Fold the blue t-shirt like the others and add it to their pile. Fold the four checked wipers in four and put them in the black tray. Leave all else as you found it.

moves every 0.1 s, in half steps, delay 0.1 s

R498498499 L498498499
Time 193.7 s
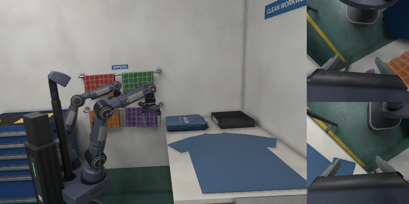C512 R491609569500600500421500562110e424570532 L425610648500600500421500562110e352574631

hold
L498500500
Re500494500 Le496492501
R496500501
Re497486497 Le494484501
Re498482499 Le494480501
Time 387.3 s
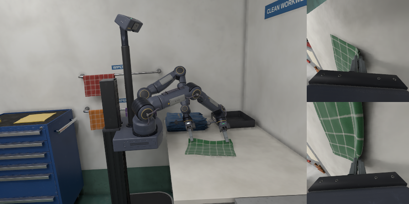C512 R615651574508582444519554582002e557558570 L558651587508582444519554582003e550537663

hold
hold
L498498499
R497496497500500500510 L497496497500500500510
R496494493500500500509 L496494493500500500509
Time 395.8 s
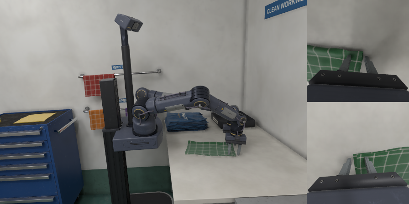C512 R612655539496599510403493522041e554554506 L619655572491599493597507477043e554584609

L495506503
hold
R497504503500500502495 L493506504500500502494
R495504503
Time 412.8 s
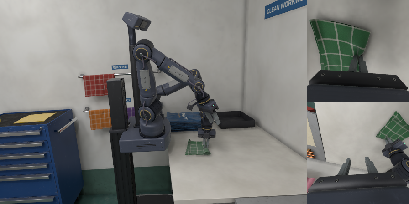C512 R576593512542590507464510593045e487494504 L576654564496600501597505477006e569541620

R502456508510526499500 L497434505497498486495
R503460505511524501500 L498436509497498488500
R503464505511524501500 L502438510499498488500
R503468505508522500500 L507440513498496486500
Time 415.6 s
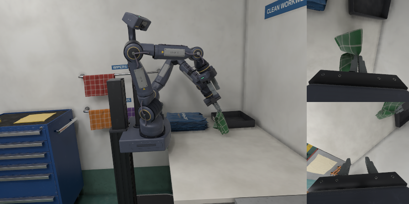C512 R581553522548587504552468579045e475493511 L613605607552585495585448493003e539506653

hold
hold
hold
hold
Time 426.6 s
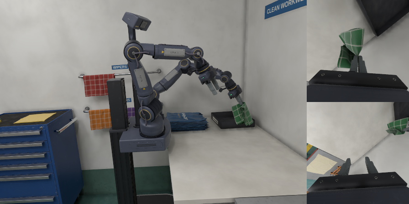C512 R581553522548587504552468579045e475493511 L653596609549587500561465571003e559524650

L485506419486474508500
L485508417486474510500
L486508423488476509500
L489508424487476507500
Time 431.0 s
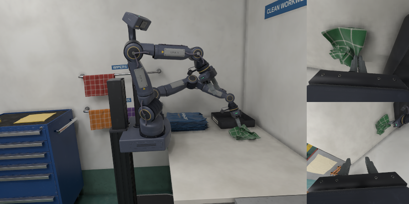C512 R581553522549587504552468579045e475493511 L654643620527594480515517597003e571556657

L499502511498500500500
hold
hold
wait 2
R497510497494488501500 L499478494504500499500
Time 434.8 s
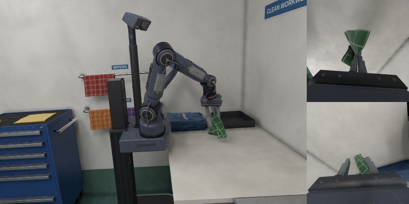C512 R584594545520595523411507545048e513500497 L598605586519594471598484511003e549518664

R499500513 L488500495
hold
hold
hold
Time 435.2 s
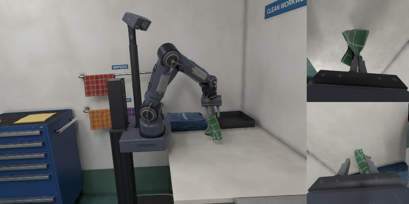C512 R584595549518596523408507539048e517501498 L595606584516594469599484504003e549519664

R498500500
hold
L499500502
hold
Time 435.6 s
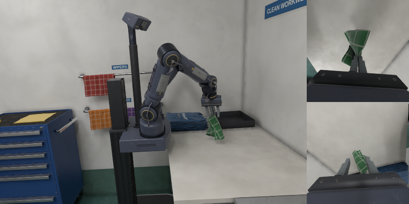C512 R584596549518596523408507539048e517501498 L595606584516594469599484504003e549519664

hold
hold
hold
hold
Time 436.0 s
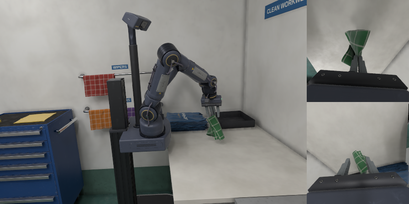C512 R584596549518596523408507539048e517501498 L595606584516594469599484504003e549519664

hold
hold
hold
hold
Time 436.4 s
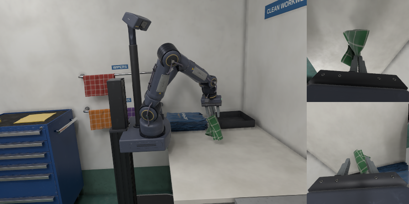C512 R584596549518596523408507539048e517501498 L595606584516594469599484504003e549519664

hold
hold
hold
hold
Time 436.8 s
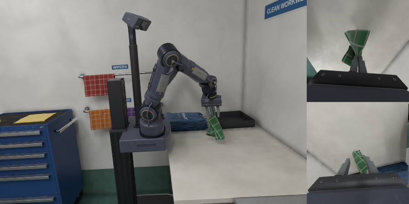C512 R584596549518596523408507539048e517501498 L595606584516594469599484504003e549519664

hold
hold
hold
hold
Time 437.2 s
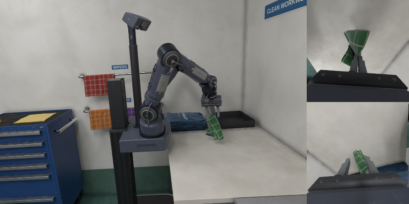C512 R584596549518596523408507539048e517501498 L595606584516594469599484504003e549519664

hold
hold
hold
hold
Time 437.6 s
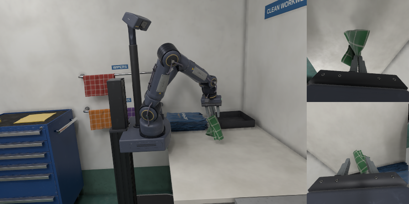C512 R584596549518596523408507539048e517501498 L595606584516594469599484504003e549519664

hold
hold
hold
hold
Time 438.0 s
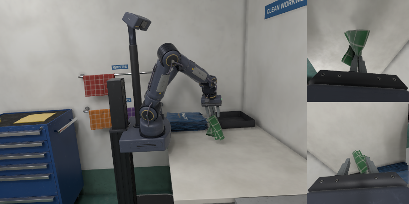C512 R584596549518596523408507539048e517501498 L595606584516594469599484504003e549519664

hold
hold
hold
hold
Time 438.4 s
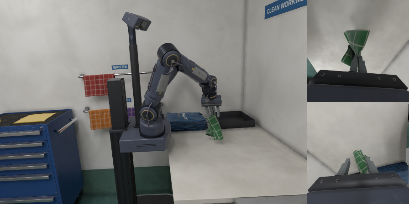C512 R584596549518596523408507539048e517501498 L595606584516594469599484504003e549519664

hold
hold
hold
hold
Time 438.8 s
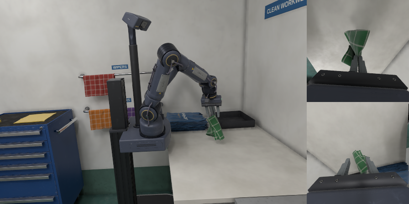C512 R584596549518596523408507539048e517501498 L595606584516594469599484504003e549519664

hold
hold
R498500500502500500500 L496498499499490502500
R498502500504500499500 L494498500498480507500
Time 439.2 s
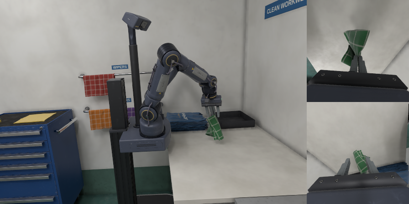C512 R584596549518596524408507539048e517501498 L595606584516594469599484505003e549519664

R498504500506500499500 L493498498496476509500
R498504500506502499500 L496500499496476509500
R499504502506502500500 L496500499496476509500
R499502502 L494498500494476510500
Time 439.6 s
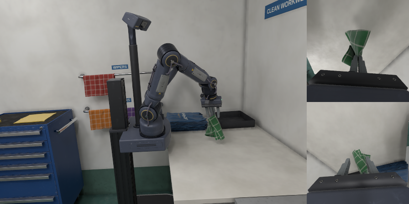C512 R584597550519594527409506540048e517502497 L595606584516594470597491522003e548517662

R498502500504502499500 L494498500494476510500
R498502500506502499500 L494498500496476509500
R496504501506502499500 L493498498496474509500
R498504500506502500500 L494498500495474512500
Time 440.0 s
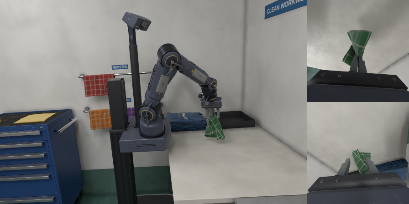C512 R584597550519593530409505541048e517502496 L594606584515594469593498538003e548516661

R499502502506502500500 L494498500495476512500
R499502502506502499503 L496498499496476509500e502500500
R497504503504500499500 L493498498496476509500
R498504500504500499500 L494498500496474509500
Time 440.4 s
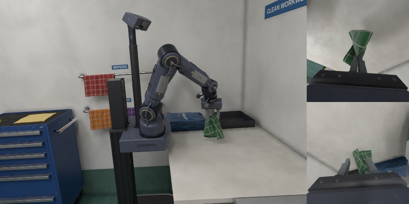C512 R585598550520592534410504543048e517502495 L593606583513594469584506554003e547515660

R498504500506502500500 L494498500496474509500
R496502501506502500500 L494498500494476510500
R499502502506502499500 L494498500494476510500
R499502502506502499500 L494498500496476509500
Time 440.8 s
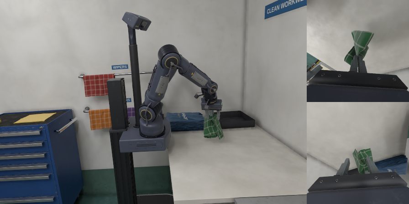C512 R584599550520590538410502544051e517503493 L592606583512594468570515570003e546514659

R498504500 L495498497496476509500
R498504500504500501500 L495500497496476509500
R499502502506502500500 L494498500494476510500
R499502502506502499500 L494498500494476510500
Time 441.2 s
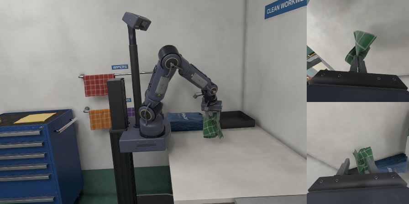C512 R584600550520589541410500544051e517504492 L591606582511594467555521581003e546512658

R498502500506502499500 L494498500497474511500
R498504500 L494498500496474509500
R499504502504502499500 L496498499496476509500
R497502503506502499500 L496500499496478509500
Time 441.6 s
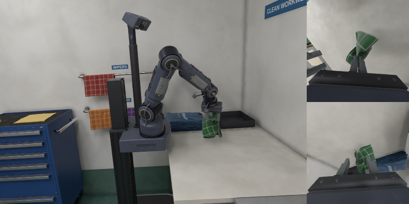C512 R585601550521587544411499546051e518505491 L590606582511594466539527588003e545511657

L496498499497486505500
R498500500
hold
hold
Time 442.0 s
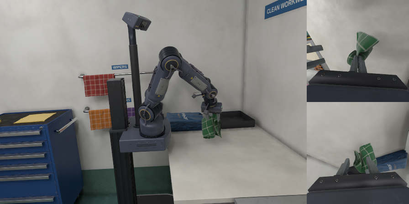C512 R584602551522586546411498546051e518506490 L590605582511593466528530591003e544511657

R498498500
hold
hold
hold
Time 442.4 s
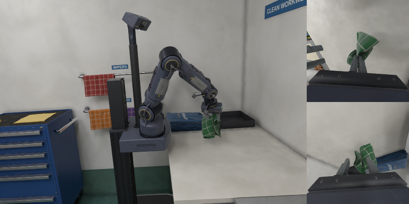C512 R585602551522586546411498546051e518506490 L590605582511593466528530591003e544511657

hold
hold
hold
hold
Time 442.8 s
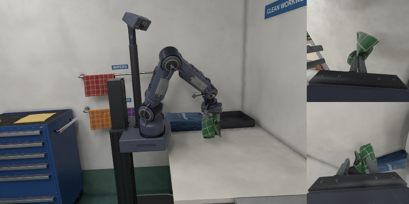C512 R585602551522586546411498546051e518506490 L590606582511593466528530591003e544511657

hold
hold
hold
hold
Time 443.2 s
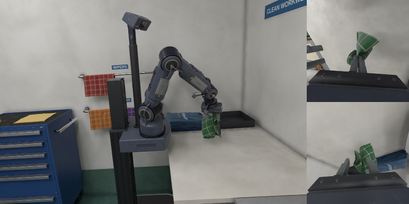C512 R585602551522586546411498546051e518506490 L590606582511593466528530591003e544511657

R495496481494498501500 L476500496504506501500
R492494461490496502497 L452500490510514499500
R489492451488494501500 L442500484512518499500
R490494453488494501500 L442500484512518499500
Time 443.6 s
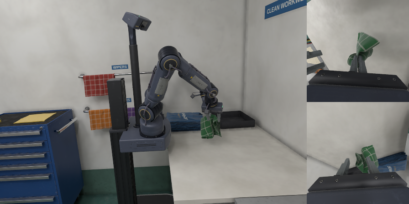C512 R584601545520588542410499545051e514504490 L584606580509595470535526590003e543508654

R492496454488496501500 L443502486512518499500e496492483
R493496456488496501500 L445502487512518499500
R493498456488496501496 L445502487512518499500
R491498457488496501500 L443502486512520499500
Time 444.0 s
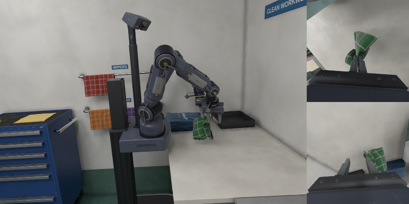C512 R583600535518592535409503541044e511503490 L572606577506597477547517587003e541506649

R491500459488494501500 L445502485512520499500
R492500461490494502500e492502494 L445504487513518501500
R492502463492494502500e494504491 L445506487513518503500
R491504463490492502500 L443506486513520503500
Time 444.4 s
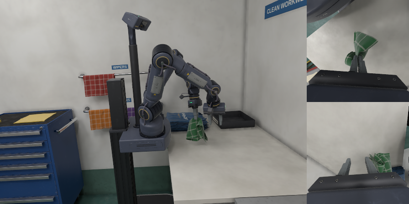C512 R581601526516595528407504537044e509503490 L561607574503599486559509581003e541505643

R491504465491492504500 L445506487513520501500
R491504463491492504500 L445508487513520501500
R491506463490494502500 L445510487513520503500
R492508469492494502500 L448510489513518503500
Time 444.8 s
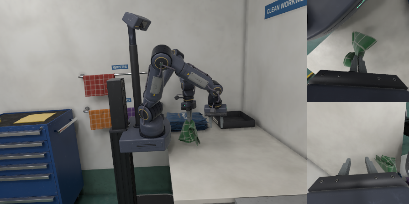C512 R580602519512596524405504532044e508503489 L551609571501600494568504573003e541505638

R494504483 L467506494
R497500495498498500500 L487502497502504500500
hold
hold
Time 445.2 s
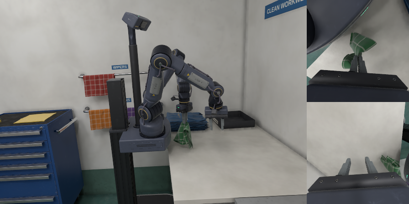C512 R579603514511597521404504529044e508503489 L544610569500600500574500567003e542505632

hold
hold
hold
hold
